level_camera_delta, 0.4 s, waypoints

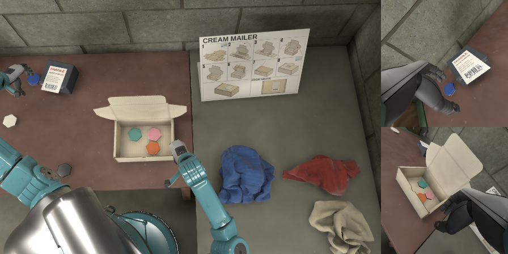R -46 1217 299, 0 100 0, -35 0 94, 29, tips 15 25 124, 21 69 126, 4 69 126. L -666 1267 618, 1 100 -1, -15 -1 -99, 74, tips 15 -2 125, 22 -91 126, 4 -91 125. Base. Camera 1384, 0 95 32, 100 0 0

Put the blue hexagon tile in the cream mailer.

R500500500t500500500i500500500m500500500 L477539556501472501500t500500500i500500500m500500500 B500500500
